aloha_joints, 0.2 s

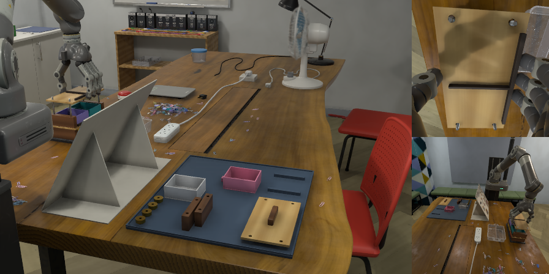R joints -30 47 -20 80 -4 67 80, 677 184 162, -1 -4 -100, -2 -100 4, 105, tips 0 -67 176, 30 61 178, 0 61 178, -30 61 178. Torso joints 751. Base. Camera -765 -788 609, 89 30 -35, 32 -95 0
[-0.522, 0.818, -0.342, 1.389, -0.064, 1.169, 1.404, 0.69, 0.000, -0.067, 0.176, 0.030, 0.061, 0.178, 0.000, 0.061, 0.178, -0.030, 0.061, 0.178, 0.751, 0.000, 0.000, 0.000]

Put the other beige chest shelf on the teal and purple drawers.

[-0.520, 0.827, -0.340, 1.389, -0.057, 1.157, 1.406, 0.59, 0.000, -0.051, 0.177, 0.030, 0.051, 0.178, 0.000, 0.055, 0.178, -0.030, 0.051, 0.178, 0.751, 0.000, 0.000, 0.000]
